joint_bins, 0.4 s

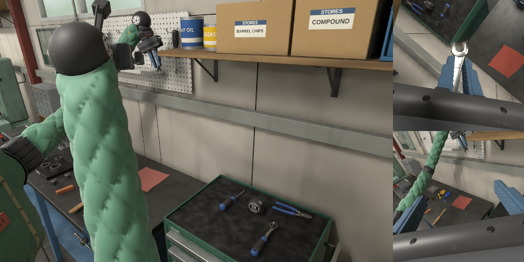R joints 80 23 -18 118 -75 75 10, 537 -21 750, 1 98 -19, 100 -1 1, 110. L joints 118 78 -69 93 -70 116 -87, 593 625 650, 28 -26 -92, -87 35 -36, 14. Torso joints 806. Camera 672 -643 824, 7 92 -39, 100 -9 -4

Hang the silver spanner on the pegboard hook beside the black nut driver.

128 128 128 128 128 128 128 255 126 125 128 121 126 125 125 0 128
